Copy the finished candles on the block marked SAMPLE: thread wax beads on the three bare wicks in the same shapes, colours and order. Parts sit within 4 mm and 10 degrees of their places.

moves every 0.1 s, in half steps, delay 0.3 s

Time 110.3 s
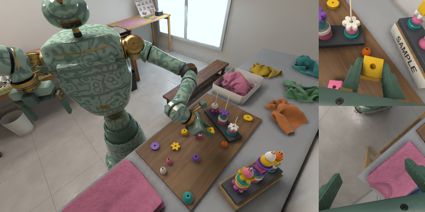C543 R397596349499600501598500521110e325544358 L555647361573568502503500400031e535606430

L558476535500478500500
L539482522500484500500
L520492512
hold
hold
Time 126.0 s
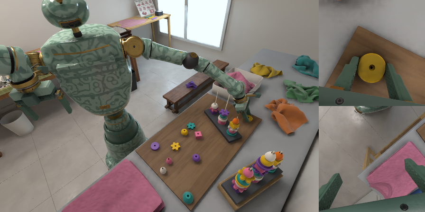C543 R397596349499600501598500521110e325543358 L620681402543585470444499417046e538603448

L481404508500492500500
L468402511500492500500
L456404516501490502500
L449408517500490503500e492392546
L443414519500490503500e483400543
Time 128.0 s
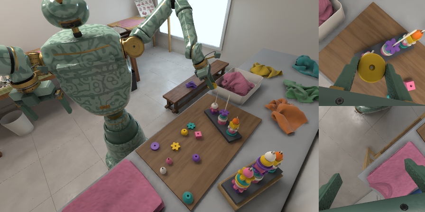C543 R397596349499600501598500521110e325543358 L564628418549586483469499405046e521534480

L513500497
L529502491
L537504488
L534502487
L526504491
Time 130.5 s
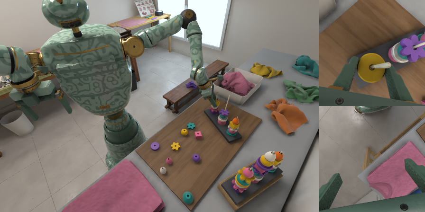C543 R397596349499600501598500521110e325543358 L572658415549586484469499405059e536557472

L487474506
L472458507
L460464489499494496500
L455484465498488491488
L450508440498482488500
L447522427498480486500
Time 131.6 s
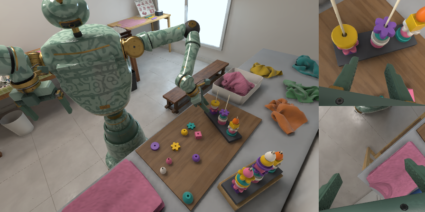C543 R397596349499600501598500521110e325543358 L554656399561579493486501401047e542580460

L454528429498484486500e462602411
L465526449498486488500e465572433
L479520468498490491500
L490510485
hold
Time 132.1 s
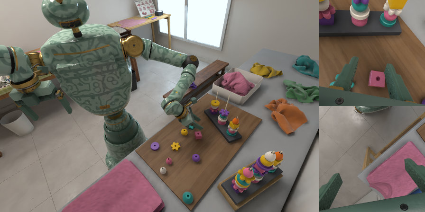C543 R397596349499600501598500521110e325543358 L542664379571570503504500400047e535610438

hold
hold
L504512502
L510526502
L513540503502502499500
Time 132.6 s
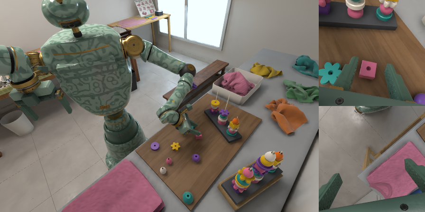C543 R397596349499600501598500521110e325543358 L540666376573568505508500400047e533613436

L513548503
L507544502
L501532502
L498520501
L498510501
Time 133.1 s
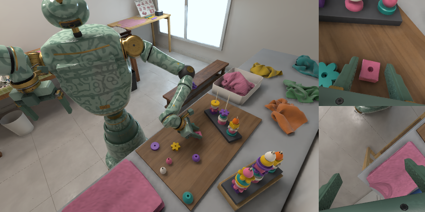C543 R397596349499600501598500521110e325543358 L542677376573568505507500400047e531616436

hold
hold
L500500500498500501472
hold
L500498500500500500500
L498498501
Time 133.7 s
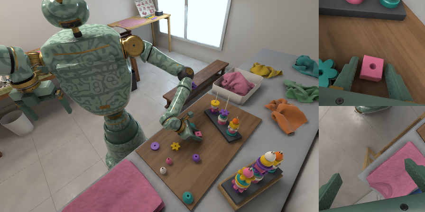C543 R397596349499600501598500521110e325543358 L542679376573568505507500400047e531617435

hold
hold
hold
L505466503500498500500
L515432508500496500500
L529416520500492500500
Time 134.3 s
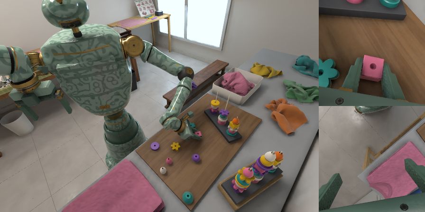C543 R397596349499600501598500521110e325543358 L542679377573568505507500400031e531617436

L544414528500490500500
L555412532500488500500
L557414533502488499500
L554414533502488499500
L550412531500488500500
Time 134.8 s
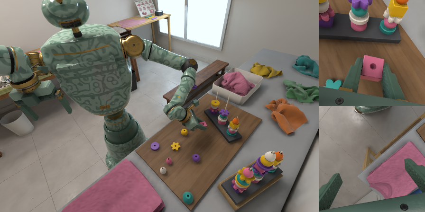C543 R397596349499600501598500521110e325543358 L551659382572568509513499401031e537604442

L547408531500488500500
L543408529500486500500
L536410525501486502500
L531416521503488500500
L523432515502492499500
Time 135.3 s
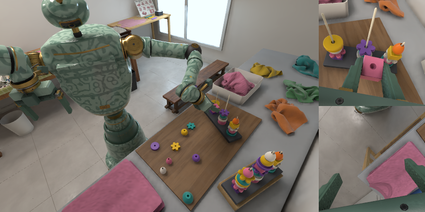C543 R397596349499600501598500521110e325543358 L564635390571568517524500403031e542589450

L515456508499494498500
L508476504
hold
L501498502502500499500
hold
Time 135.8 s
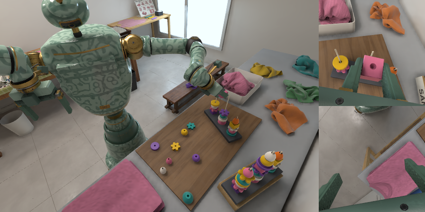C543 R397596349499600501598500521110e325543358 L570620393569568522531500405031e542584452

L498500501
L501500502
L515502506
L532502513
L540502516
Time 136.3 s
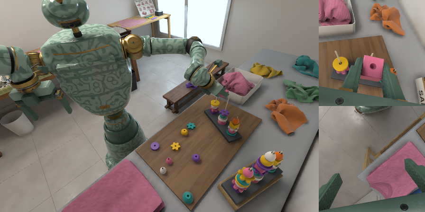C543 R397596349499600501598500521110e325543358 L570620393570568523531500405031e542584452

L541500515
L529502510
L516506507
L505512503
L501514502
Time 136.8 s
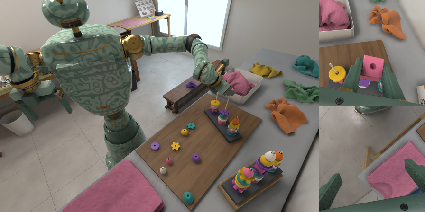C543 R397596349499600501598500521110e325543358 L579621396570568523531500405031e542581456

L500522500
L498530501
L498540501
L498548501
L498560501
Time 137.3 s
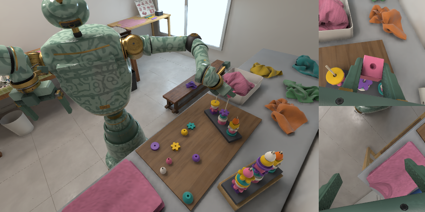C543 R397596349499600501598500521110e325543358 L580626396570568523531500405031e542582456

L497572503
L497576503
L498572501
L498556501
L496542501
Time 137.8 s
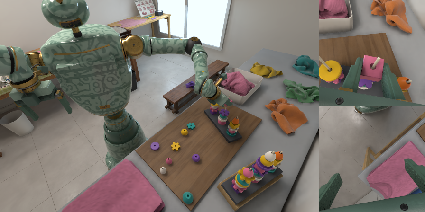C543 R397596349499600501598500521110e325543358 L580643396570568523531500405031e542587454

L496524501
L497514503
hold
hold
hold
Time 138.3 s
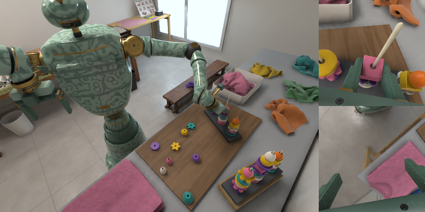C543 R397596349499600501598500521110e325543358 L580653396570568523531500405031e541591452

L500500500500500500500
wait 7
L500500500500500500513
hold
hold
hold
L494494500
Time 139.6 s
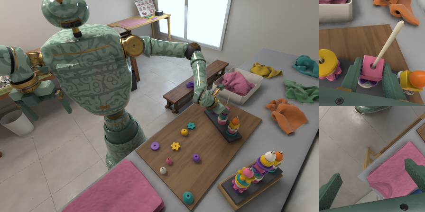C543 R397596349499600501598500521110e325543358 L580653396570568523531500405044e541592452

L472476495500502500500
L446462485500506500500
L427474475500518500500
L412496467500530500519
L405516465500536500500
L398524463500538500500
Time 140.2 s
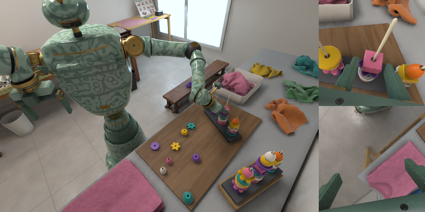C543 R397596349499600501598500521110e325543358 L572648394571568520527500404044e541591452

L397528461500538500500
L396528460500536500500
L397528461500536500500
L397528464500536500500
L395526465500534500500
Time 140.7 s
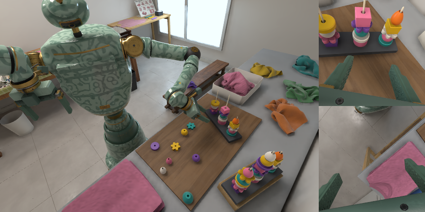C543 R397596349499600501598500521110e325543358 L546653384573568495494500400063e539600447

L394524464498534501500
L392522465498534501500
L392520468500534500500
L389518467500534500500e458550457
L391516469500532500500e457544455
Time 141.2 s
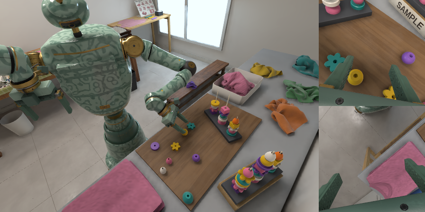C543 R397596349499600501598500521110e325543358 L518660374568568472463499407063e532616438

L396514472500530500500
L403514477498528501500
L426510484498522501500
L450506490500514500500
L476504496500506500500
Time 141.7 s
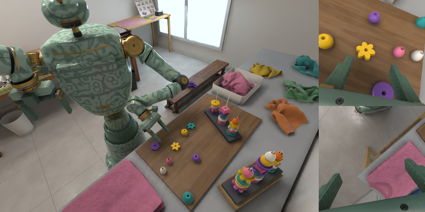C543 R397596349499600501598500521110e325543358 L489665366557568454437499422063e519628427

hold
hold
hold
L503512497
L506526495
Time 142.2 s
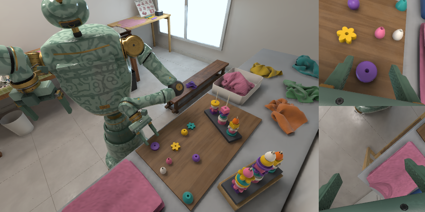C543 R397596349499600501598500521110e325543358 L480666364553568448431499428063e516631425

L509540492
L509546492
L506542495500502500500
L502532499
L498520501
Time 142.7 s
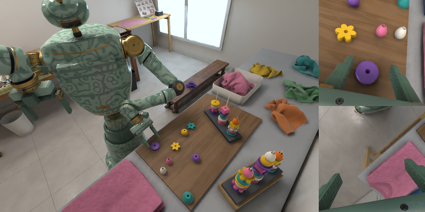C543 R397596349499600501598500521110e325543358 L481673363553568449431499428063e517629424

L498510501
hold
L501500502
L498500501500500500472
L498500501
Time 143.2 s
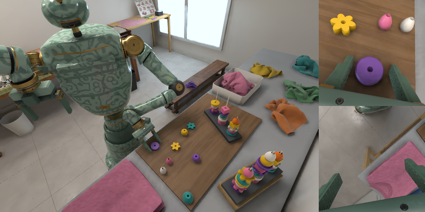C543 R397596349499600501598500521110e325543358 L482679362552568448430499428063e517629424

hold
hold
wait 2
L507476502500498500500
L519454505500494500500e517486504
L549444511500486500500
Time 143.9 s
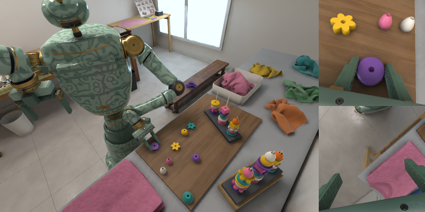C543 R397596349499600501598500521110e325543358 L482679363552568448430499428046e517630424

L577444517500480500500
L590448521500480500500
L595452523500478500500
L596452524500478500500
L591450525500480500500
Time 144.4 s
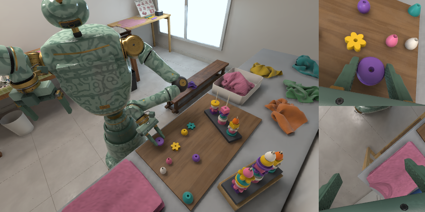C543 R397596349499600501598500521110e325543358 L494667365557568454438499421046e525622429

L591450528502480499500
L591450531502480499500
L589448532500480500500
L589446535500480500500
L588444536500482500500
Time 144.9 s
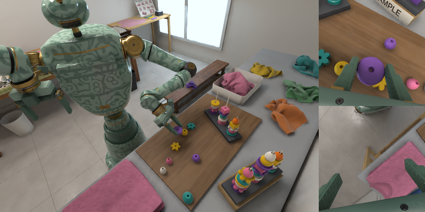C543 R397596349499600501598500521110e325543358 L519654372565568466454499411046e537606441

L583444537500482500500
L580444540500482500500
L583444543502482499500
L580442545502482499500
L578442547500482500500
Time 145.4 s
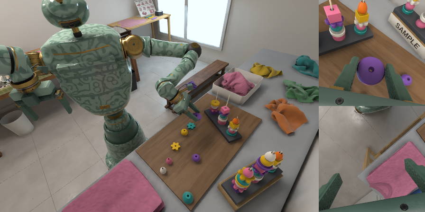C543 R397596349499600501598500521110e325543358 L542640381569568477470499405046e542585455

L573446546500484500500
L566450544500486500500e486454543
L551460536500490500500e487472532
L535474523500494500500
L517486511500496497500
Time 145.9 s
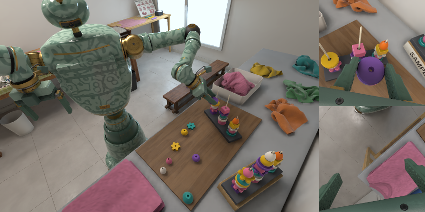C543 R397596349499600501598500521110e325543358 L563625392572568489485499401046e540569468

hold
hold
hold
L517500499
L536500496
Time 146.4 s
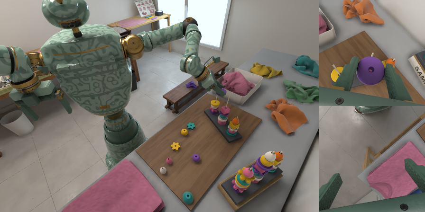C543 R397596349499600501598500521110e325544358 L570621397573568492490500401046e539566471

L543500495
L541502497
L531504497
L517506499
L506508500
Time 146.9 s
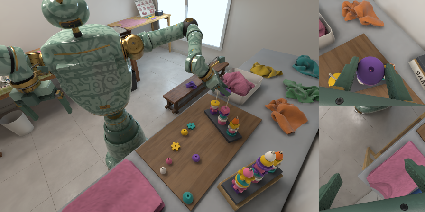C543 R397596349499600501598500521110e325544358 L577621396573568492490500401046e539567471

L501512502
L500522500
L500532500
L498540501
L498550501
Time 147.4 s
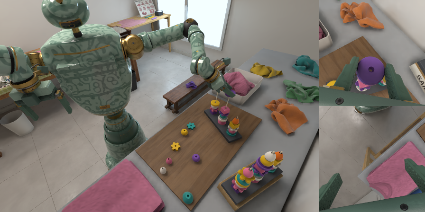C543 R397596349499600501598500521110e325544358 L580624395573568492490500401046e539568470

L497562500
L497570500
L497560500
L498544501
L498526501
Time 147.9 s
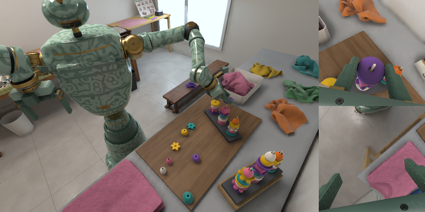C543 R397596349499600501598500521110e325544358 L580638395573568492490500401046e541573466

L498512501
hold
L498504501500502503500
hold
hold
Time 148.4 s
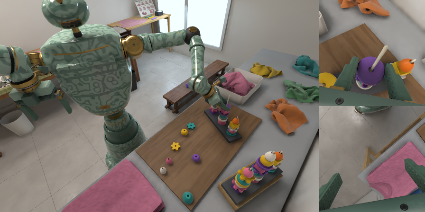C543 R397596349499600501598500521110e325543358 L580646395574567492490500401046e541575464

L500500500500500500500
hold
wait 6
L500500500500500500513
hold
hold
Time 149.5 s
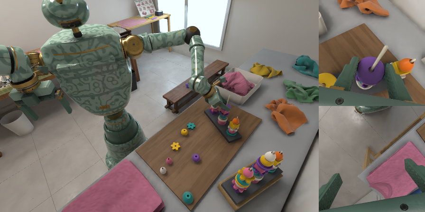C543 R397596349499600501598500521110e325544358 L580646395573567492489500401046e541575464

hold
hold
L487488503
L465472505500500503500
L453470490
L449486467500504500500
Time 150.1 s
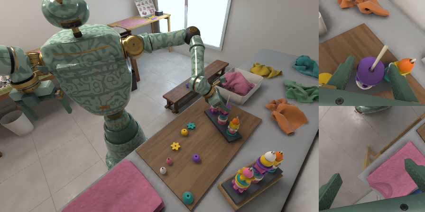C543 R397596349499600501598500521110e325544358 L579645395573568492489500401059e541574464

L446502441500510500500
L444512424500512500500
L441518414500512500500
L442520413499514498500
L444522411499514498500
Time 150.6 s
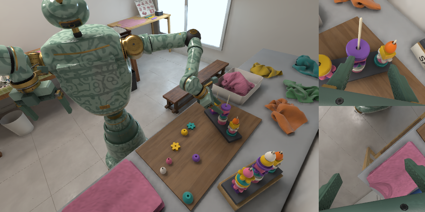C543 R397596349499600501598500521110e325544358 L565643385572568487483499401059e542581458

L447522412500514500500
L446524410500514500500
L446524410499514498500
L444524411499514498500e468544425
L446524410499514498500
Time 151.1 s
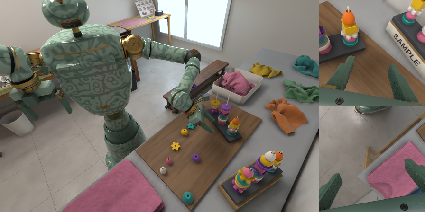C543 R397596349499600501598501521110e325543358 L550649361570568479471500404059e538601439

L447524412500514500500
L447526412498514501500
L447526412498514501500
L447526412499514498500
L447526412499514498500
